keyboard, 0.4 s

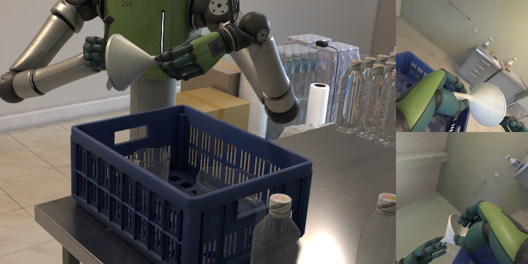R -180 337 1470, 68 -17 -71, -73 -29 -63, 24, tips 15 27 124, 21 66 125, 4 66 125, -13 68 121, -27 69 109. L -59 329 1349, -90 36 23, 21 -10 97, 11, tips 15 -35 124, 21 -61 126, 4 -61 125, -13 -55 122, -28 -57 110. Camera 692, 2 35 94, 100 -6 0

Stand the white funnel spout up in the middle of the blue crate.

R> a33 r4 w36 L> d5 r2 s4 k3 e2 l6 x11
